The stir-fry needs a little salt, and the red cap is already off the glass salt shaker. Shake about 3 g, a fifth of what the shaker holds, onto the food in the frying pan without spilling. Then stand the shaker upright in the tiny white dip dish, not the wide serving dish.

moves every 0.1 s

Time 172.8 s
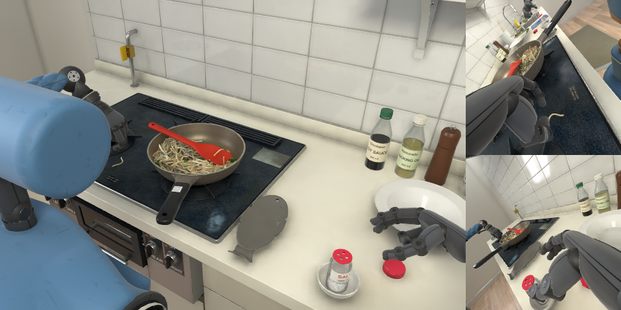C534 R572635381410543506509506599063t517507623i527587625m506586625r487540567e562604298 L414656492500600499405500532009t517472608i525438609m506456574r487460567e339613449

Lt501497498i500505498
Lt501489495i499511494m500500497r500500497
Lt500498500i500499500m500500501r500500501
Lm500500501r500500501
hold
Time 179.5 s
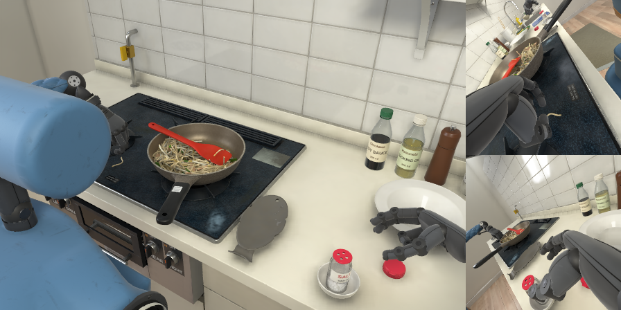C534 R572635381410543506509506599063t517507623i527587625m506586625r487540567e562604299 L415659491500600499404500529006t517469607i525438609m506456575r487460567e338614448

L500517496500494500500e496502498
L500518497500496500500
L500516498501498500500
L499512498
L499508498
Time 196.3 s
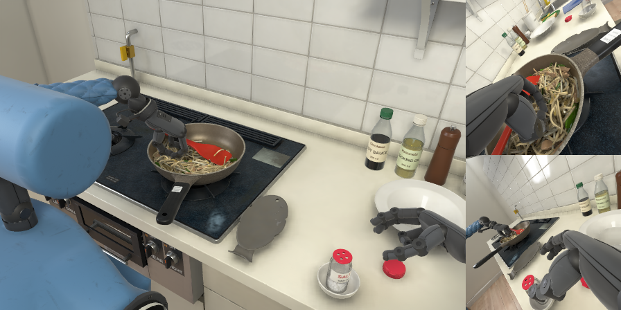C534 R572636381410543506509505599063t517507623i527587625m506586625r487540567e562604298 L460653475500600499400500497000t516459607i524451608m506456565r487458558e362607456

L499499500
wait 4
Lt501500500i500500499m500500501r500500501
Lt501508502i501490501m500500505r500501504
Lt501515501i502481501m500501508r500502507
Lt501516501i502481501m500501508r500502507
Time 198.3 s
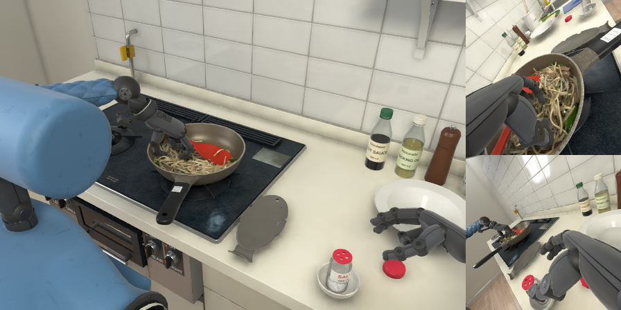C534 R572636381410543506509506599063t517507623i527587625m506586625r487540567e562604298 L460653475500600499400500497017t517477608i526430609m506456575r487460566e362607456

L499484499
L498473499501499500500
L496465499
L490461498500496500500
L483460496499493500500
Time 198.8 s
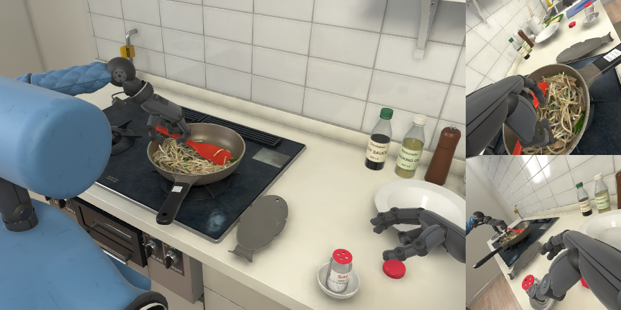C534 R572636381410543506509505599063t517507623i527587625m506586625r487540567e562604298 L459639475500600500400500494017t517477608i526430609m506456575r487460566e361602456

L475461494500490500500e480483492
L469465493500488500500e475485490
L467469493500486500500e475489489
L468471493500486500500e477491489
L473475494500489500500
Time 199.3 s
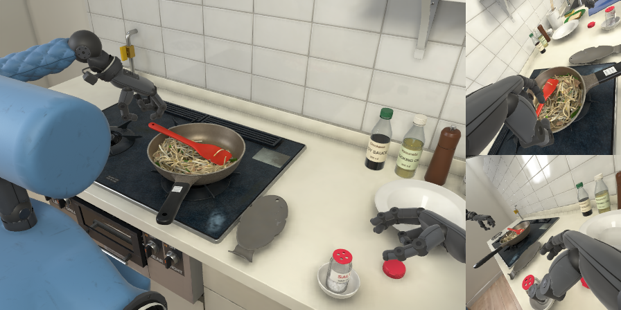C534 R572636381410543506509505599063t517507623i527587625m506586625r487540567e562604298 L443620472501600500404501471017t517477608i526430609m506456575r487460566e347595450

L478481495499491500500
L486488497
L494495498500498501500
hold
hold
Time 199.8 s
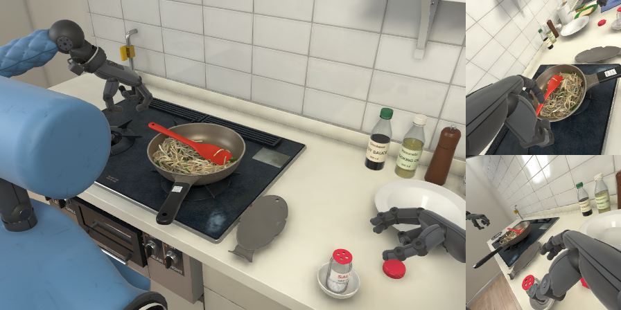C534 R572636381410543506509506599063t517507623i527587625m506586625r487540567e562604299 L437615471500600500407500463017t517477608i526430609m506456575r487460566e343593448

hold
hold
hold
hold
hold
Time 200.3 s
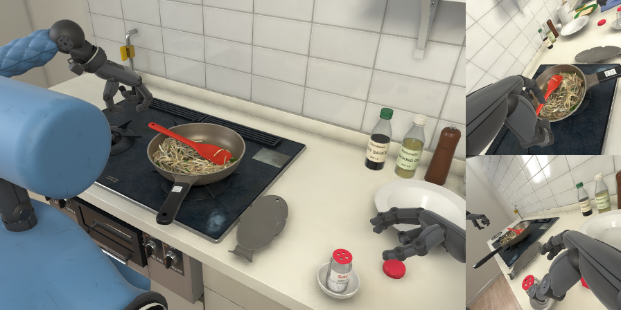C534 R572636381410543506509506599063t517507623i527587625m506586625r487540567e562604299 L437615471500600500407500463017t517477608i526430609m506456575r487460566e343593448

hold
hold
hold
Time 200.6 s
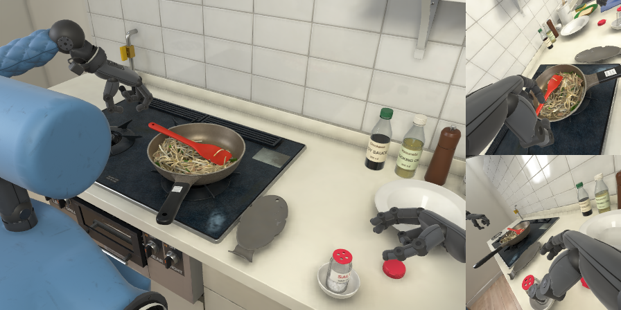C534 R572636381410543506509506599063t517507623i527587625m506586625r487540567e562604299 L437615471500600500407500463017t517477608i526430609m506456575r487460566e343593448

hold
hold
hold
hold
hold
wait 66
done
